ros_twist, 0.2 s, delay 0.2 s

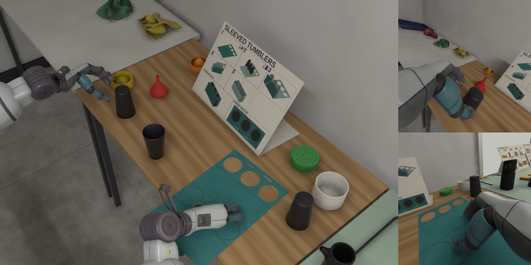R 804 -1 26, 57 37 -74, 64 -76 11, 80, tips 22 7 153, 30 108 154, 6 108 154. L 823 580 127, 58 -48 -66, -64 -77 0, 79, tips 21 -8 153, 30 -108 154, 6 -108 154. Base. Camera 287 -484 1125, 46 50 -73, 73 -68 0

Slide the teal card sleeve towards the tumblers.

right_twist: {linear: {x: 0.014, y: -0.044, z: 0.122}, angular: {x: 0.02, y: 0.01, z: -0.01}}
right_gripper: {position: 0.079}
right_thumb: {thumb_x: 0.000, thumb_y: 0.000, thumb_z: 0.000}
right_index: {index_x: 0.000, index_y: 0.000, index_z: 0.000}
right_middle: {middle_x: 0.000, middle_y: 0.000, middle_z: 0.000}
left_twist: {linear: {x: 0.072, y: -0.045, z: -0.076}, angular: {x: -0.03, y: 0.03, z: 0.00}}
left_gripper: {position: 0.070}
left_thumb: {thumb_x: 0.000, thumb_y: -0.015, thumb_z: 0.000}
left_index: {index_x: 0.000, index_y: 0.008, index_z: 0.000}
left_middle: {middle_x: 0.000, middle_y: 0.006, middle_z: 0.000}
cmd_vel: {linear: {x: 0.000, y: 0.000}, angular: {z: 0.00}}
